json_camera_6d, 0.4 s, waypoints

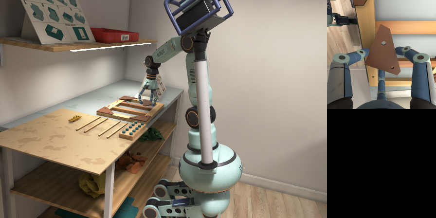R -92 -41 1614, -12 95 29, -70 -29 65, 66, tips 0 -39 146, 37 21 147, -36 21 146. Base. Camera 534, 12 -95 -31
{"arm": {"position": [-0.092, -0.041, 1.614], "rotation": [-0.701, 0.128, -0.702, -0.703, -0.288, 0.650], "gripper": 0.066, "thumb": [0.000, -0.039, 0.146], "index": [0.037, 0.021, 0.147], "middle": [-0.036, 0.021, 0.146]}, "base": [0.000, 0.000, 0.000]}

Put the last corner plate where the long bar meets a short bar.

{"arm": {"position": [-0.044, -0.067, 1.720], "rotation": [-0.381, 0.236, -0.894, -0.917, -0.216, 0.334], "gripper": 0.052, "thumb": [0.000, -0.035, 0.145], "index": [0.029, 0.017, 0.145], "middle": [-0.029, 0.018, 0.145]}, "base": [0.000, 0.000, 0.000]}
